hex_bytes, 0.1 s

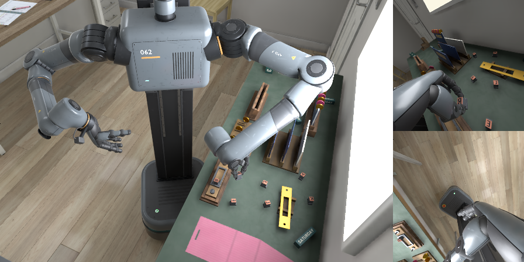R -245 790 667, 90 39 21, -43 89 15, 96, tips 17 -13 122, 29 106 123, 6 107 125, -18 107 121. L 169 892 606, 3 97 -24, -67 -15 -72, 3, tips 16 -33 123, 25 -60 124, 6 -45 63, -14 -43 56. Base. Camera 1009, 1 74 67, 100 -2 0

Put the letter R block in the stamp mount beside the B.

800800800800800800000800800800800800800800800800800800800769851809834763A0EFFF800800800800800800800800800800800800800800800
